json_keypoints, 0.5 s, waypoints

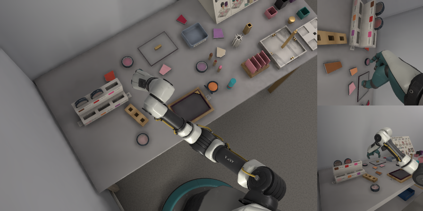R 596 -404 126, 5 -56 -83, 95 29 -14, 46, tips 15 5 125, 15 88 126, 6 44 74, -10 40 66, -21 39 60. Base. Camera 353 47 1485, 10 -27 -96, -90 -44 3
{"arm": {"points": [589.9, -336.6, 225.3, 564.4, -413.2, 130.6, 627.0, -394.3, 121.5], "thumb": [15.0, 5.2, 124.6], "index": [14.6, 88.4, 125.5], "middle": [6.1, 43.9, 73.8], "ring": [-9.9, 40.3, 66.1], "little": [-21.1, 38.9, 59.6]}, "base": [0.0, 0.0, 0.000]}

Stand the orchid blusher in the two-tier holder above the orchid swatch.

{"arm": {"points": [531.8, -455.1, 185.7, 466.0, -508.7, 94.7, 528.3, -528.9, 85.5], "thumb": [14.9, 5.0, 124.6], "index": [14.7, 88.6, 125.5], "middle": [6.1, 43.9, 73.9], "ring": [-9.9, 40.3, 66.3], "little": [-20.8, 39.0, 59.6]}}
